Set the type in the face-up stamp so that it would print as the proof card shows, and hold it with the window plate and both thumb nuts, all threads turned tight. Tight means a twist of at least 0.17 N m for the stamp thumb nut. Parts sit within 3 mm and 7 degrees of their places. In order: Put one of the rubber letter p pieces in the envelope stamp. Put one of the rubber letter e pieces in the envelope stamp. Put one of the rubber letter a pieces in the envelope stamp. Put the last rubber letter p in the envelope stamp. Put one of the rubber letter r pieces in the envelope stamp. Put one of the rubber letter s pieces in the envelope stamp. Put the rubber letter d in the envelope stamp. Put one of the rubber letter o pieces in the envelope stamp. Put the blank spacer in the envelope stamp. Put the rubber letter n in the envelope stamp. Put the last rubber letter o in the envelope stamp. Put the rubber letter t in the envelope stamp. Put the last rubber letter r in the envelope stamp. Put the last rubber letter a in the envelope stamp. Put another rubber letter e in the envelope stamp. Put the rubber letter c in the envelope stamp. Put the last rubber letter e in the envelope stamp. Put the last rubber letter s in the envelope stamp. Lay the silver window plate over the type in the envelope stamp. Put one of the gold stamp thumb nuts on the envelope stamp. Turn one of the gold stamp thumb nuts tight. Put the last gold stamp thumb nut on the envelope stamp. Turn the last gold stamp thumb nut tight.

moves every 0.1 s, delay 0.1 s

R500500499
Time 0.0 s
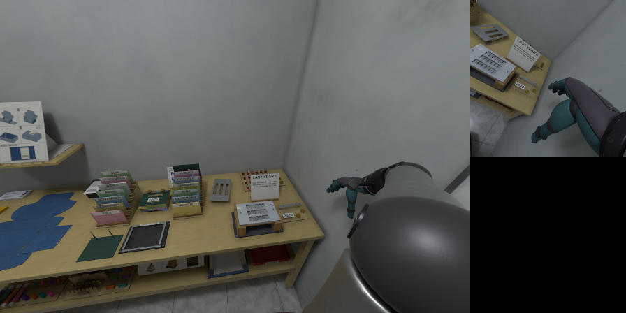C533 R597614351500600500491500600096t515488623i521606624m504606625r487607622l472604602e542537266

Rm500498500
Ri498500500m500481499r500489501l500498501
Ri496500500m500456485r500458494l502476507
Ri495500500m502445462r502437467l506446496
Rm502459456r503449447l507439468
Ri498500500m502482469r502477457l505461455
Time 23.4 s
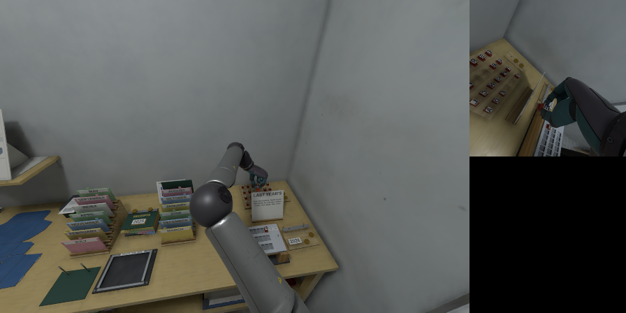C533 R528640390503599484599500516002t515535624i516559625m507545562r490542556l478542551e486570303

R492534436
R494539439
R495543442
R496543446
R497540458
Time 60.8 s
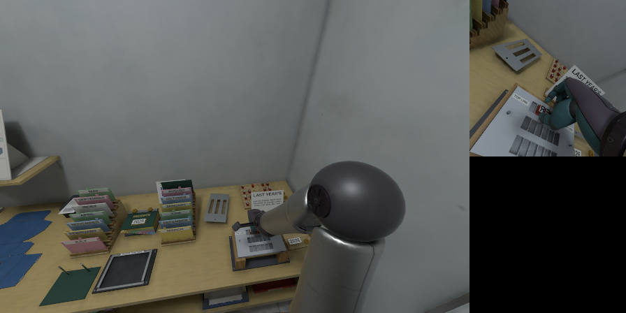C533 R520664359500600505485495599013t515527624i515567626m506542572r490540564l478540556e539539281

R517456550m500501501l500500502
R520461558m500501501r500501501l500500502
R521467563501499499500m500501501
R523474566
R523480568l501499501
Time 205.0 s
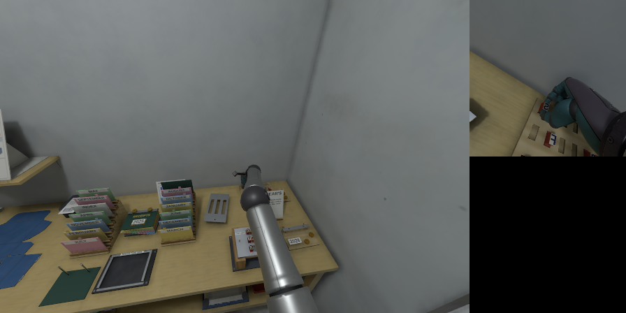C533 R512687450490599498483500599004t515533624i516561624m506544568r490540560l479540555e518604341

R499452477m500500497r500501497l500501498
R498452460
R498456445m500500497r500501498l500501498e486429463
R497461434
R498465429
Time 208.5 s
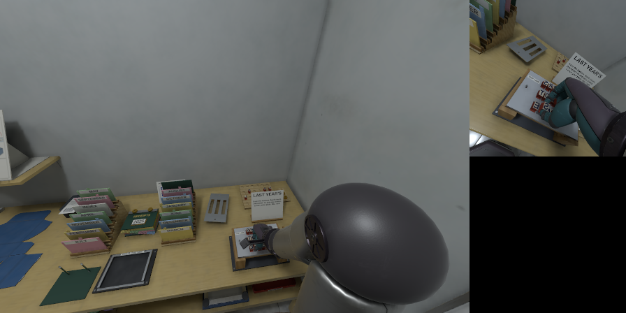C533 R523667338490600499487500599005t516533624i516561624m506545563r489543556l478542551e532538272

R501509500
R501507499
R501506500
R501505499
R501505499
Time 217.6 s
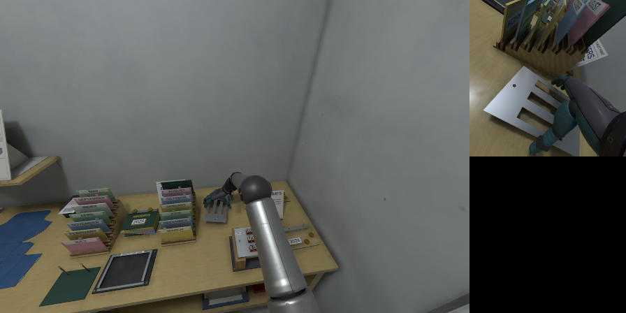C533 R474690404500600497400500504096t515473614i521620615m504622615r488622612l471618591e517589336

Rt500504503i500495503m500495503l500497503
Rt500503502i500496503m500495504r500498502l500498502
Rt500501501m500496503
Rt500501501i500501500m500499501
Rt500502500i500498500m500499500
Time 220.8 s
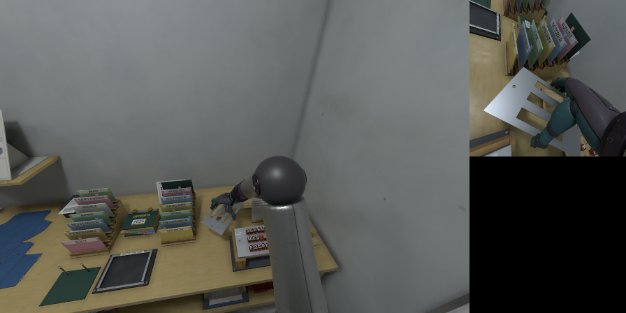C533 R487666373498600497416500554096t515482619i521613620m504613622r488612619l471605602e524550303

R525474446500524500500
R528477450500524500500
R533483456500524500500
R538489463499525500500
R544496471499524500500
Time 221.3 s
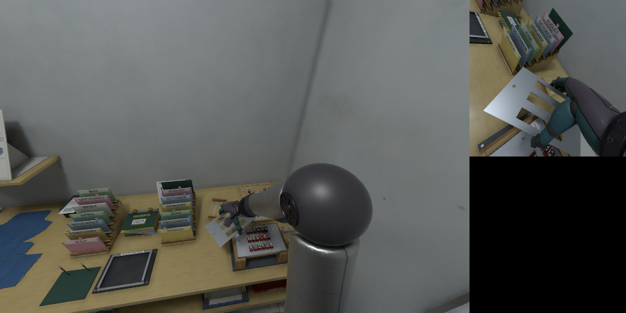C533 R498658355497600498438499578096t515482619i521613620m504613622r488612619l471605602e531539280

R549502478499524500500
R555508485500524500500t499505501i500495502r500496502
R559513490500524499500
R560517494500524499500
R556520495499523499500r500494502
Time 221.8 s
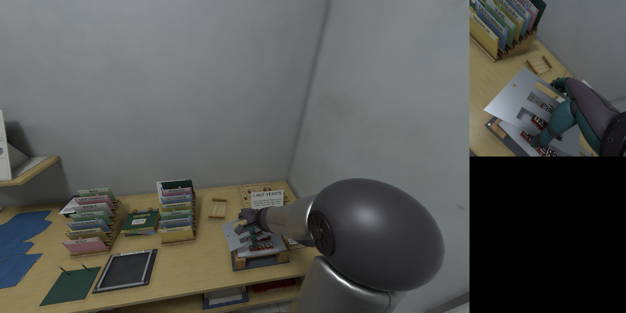C533 R518660350496600499466499594096t515482619i521613620m504613622r488612619l471605602e535538273

R540524496499519500500
R524525498500514500500
R511519499
hold
hold
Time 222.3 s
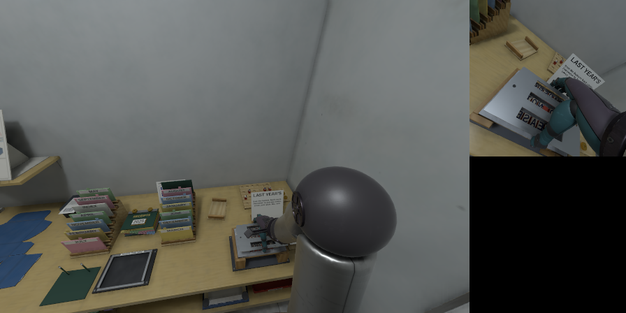C533 R529669349496600499484500599096t515482619i521613620m504612622r487612619l471605602e532540281

hold
hold
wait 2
R498500499500499501500
R495501498
R495503498
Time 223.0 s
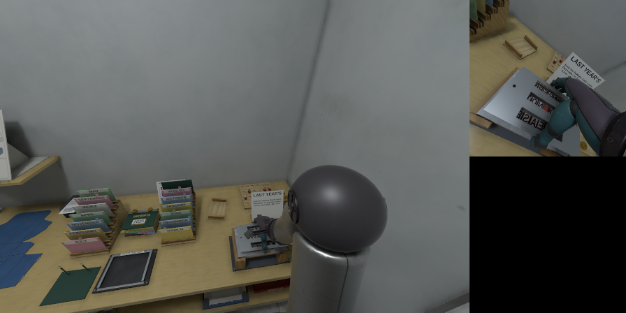C533 R528669349496600500483500599096t515482619i521613620m504612622r487612619l471605602e532540282

R496503498501499501500
R499503499
R500503499
R500504499
R500505499
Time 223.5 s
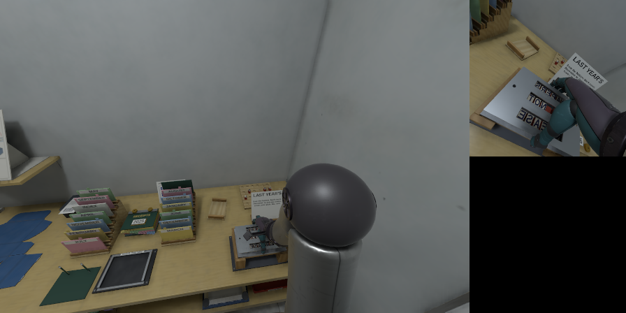C533 R527671349495600500483499598096t515482619i521613620m504612622r487612619l471605602e530541284

R501506499
R501506499
R501505499
R500505499
hold
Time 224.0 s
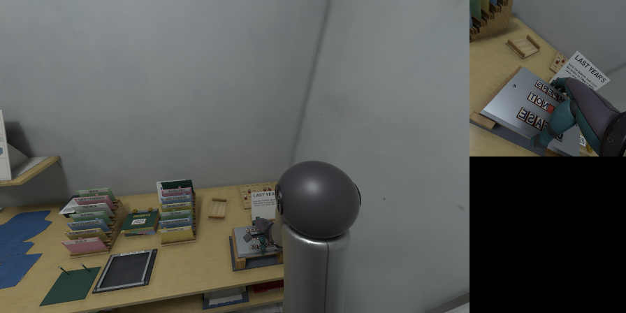C533 R527673349495600500483499598096t515482619i521613620m504612622r487612619l471605602e528542287

hold
Rt497504501i499495502m501497501r501494502
hold
hold
R501501499t499503501i500498501m500499501r500497501
Rt501500500i501500500m499500500r499500500
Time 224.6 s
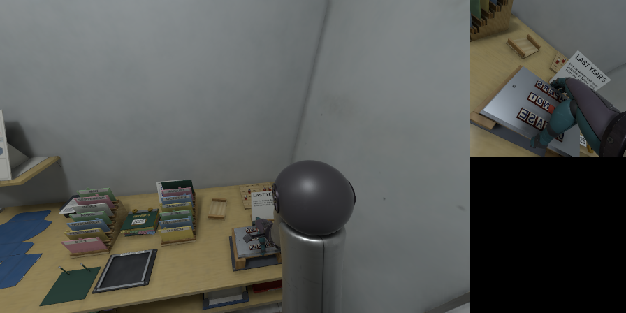C533 R527673349495600501483498598096t515481619i520613620m504613622r488612619l471605602e528542288

Rt500498499i500502499m500502499r500502499l500502498
Rt502496498i500504497m500504497r500504497l500504497
Rt501493495i500508494m500508494r500512492l500512490
Rt499493496i500506496m500509494r500508494
Rm500505497r500505496
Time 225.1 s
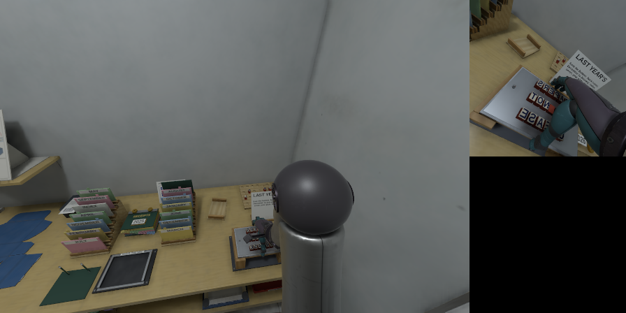C533 R527674349495600500483499598096t517475616i521621615m504620616r487622613l472612597e528542288

Rm500501499l499506495
R500493499l500504497
R500482499l499504497
R500473499l500502498
R501468499
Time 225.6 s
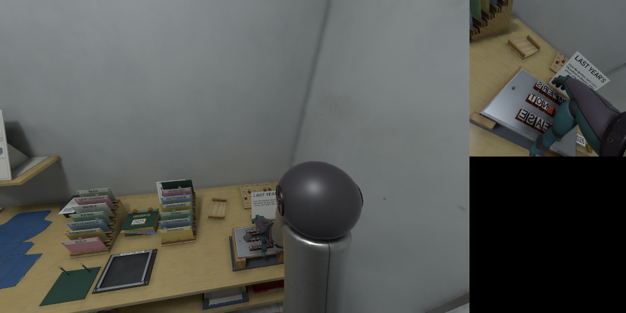C533 R527670349495600500483499598096t515472614i521621615m504621615r487622612l472617592e530540283

R502472499
R502481500
hold
hold
hold
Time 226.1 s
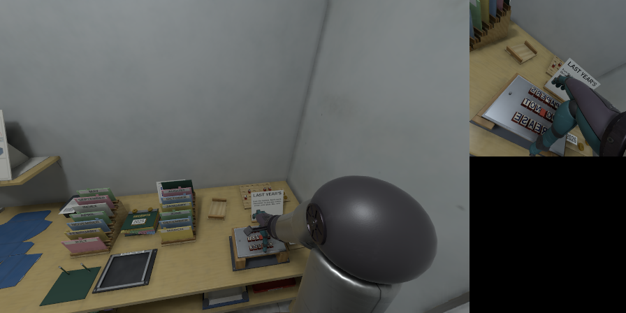C533 R527663349495600500483499598096t515472614i521621615m504621615r487622612l472618592e535538274

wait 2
Ri500499500
Rt500502501i501497502m500499501r500498501
Rt500506504i502493505m501496504r500481504l500492506
Rt500511507i503489507m502490507r501437495l502463515
Rt500513507i502488507m502487508r502425469l506431498
Rt503510505i501490505m501489506r503445452l507432465
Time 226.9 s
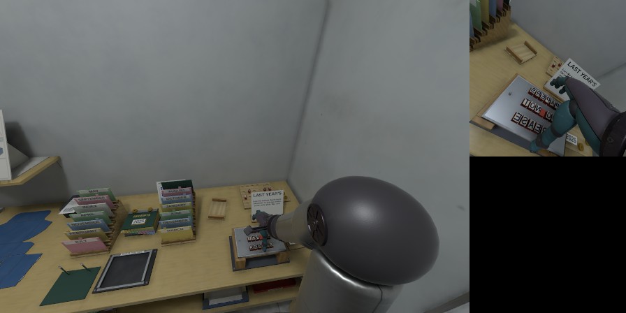C533 R527663349495600500483499598096t515480620i523613621m505615621r488577614l473593606e535538274

Rt500506502i500495502r502479463l504462453
Ri500498501l501491470
Rl500500490
Rr500500498l500501497
R502499501500501500500t500510502i500492501m500494500r500500496l501501498
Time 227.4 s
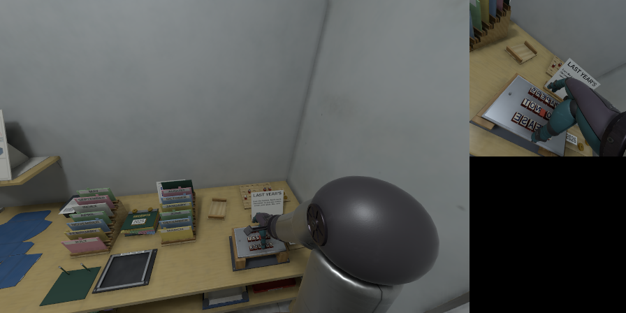C533 R527663349495600500483499598096t515488623i524606624m506606625r490540570l478538561e535538274

R511497507500505500500t500518502i500486501m500488500
R523494516499510500500i500487500m500488500
R537491527499516500500t500512500i500489500m500488500
R547488534499520500500t500511500i500488500m500488500
R553486539500523499500t500514500i500487500m500488500
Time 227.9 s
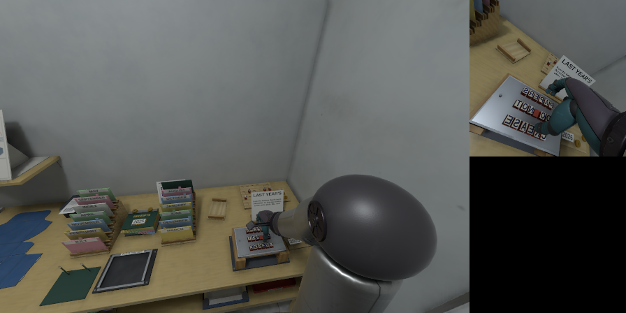C533 R534661354495600500493500600067t515507625i523588625m506591625r490540566l479539560e536538277

R555485540500524499500t500506500i500488500m500488500
R556485541500525499500t500503500i500495500m500489500
R557484542500525499500t500502500i500496500m500495500
R559483543500526499500m500496500
R560483543499527498500t500503500
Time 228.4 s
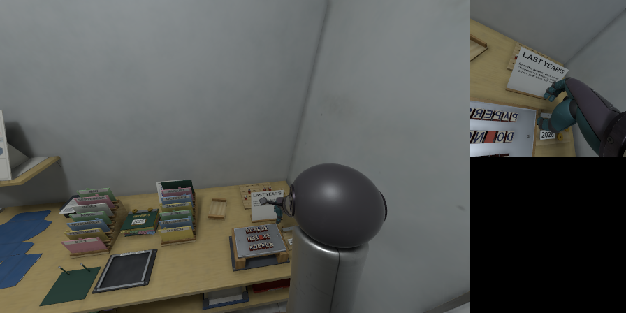C533 R554656370495600501525501597043t515517625i523575625m506575625r490540566l479539560e528542287

R560484545499528498500t500503499i500498499m500497499r500500499l500500499
R558486548499528498500t500501500i500499500m501500500r500500499l500499500
R552491553500529499500t500501500r500500501e458554567
R544497559500530499500r500500501
R532506565500530499500
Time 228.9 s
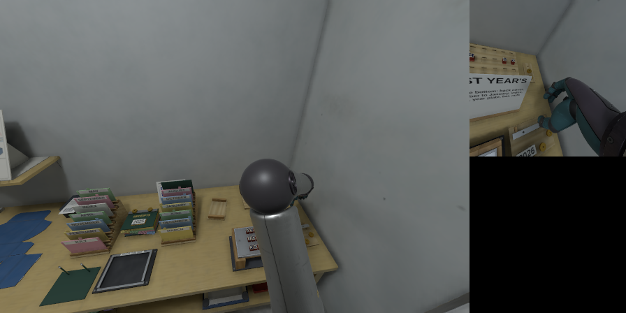C533 R576652389497600500558502582039t515520625i523573625m507574625r490540566l479539560e511558311

R519515569500529498500
R508523570500529498500l500501500
R501530569500528498500
R498538564500529499500
R497548556500530499500i500501500
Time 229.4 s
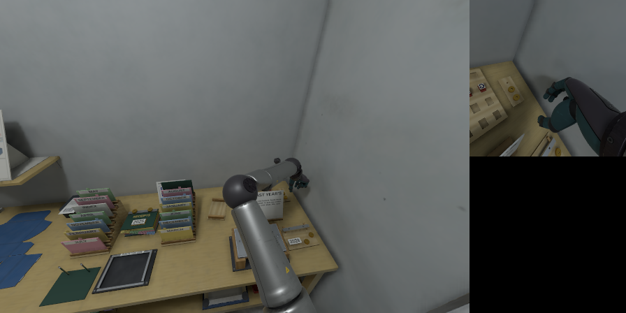C533 R582658416499600500584501554039t515520625i523573625m507574625r490540567l478539560e505592333

R497558541500529499500e526583533
R498565525500528499500
R499561511500522499500
R500550503501515500500
R500534500501509500500
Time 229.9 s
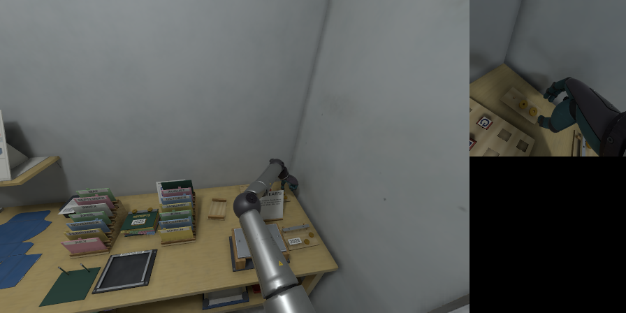C533 R581680429500600499598500521039t515520625i523574625m507574625r490540567l478539560e513618342

hold
hold
R500502499
hold
hold
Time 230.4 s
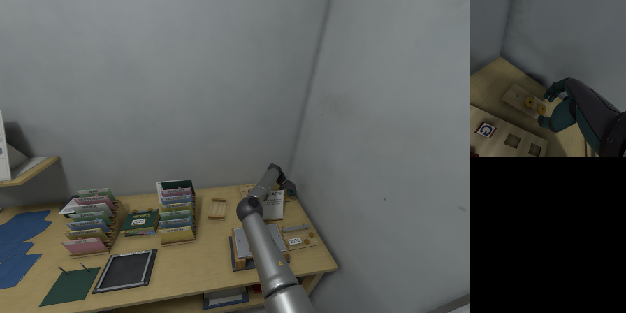C533 R581687429500600500599500515039t515520625i523574625m507574625r490540567l478539560e515621343

hold
R500501498
R500502497
R500505497
R500508497
R500510498
R500511499
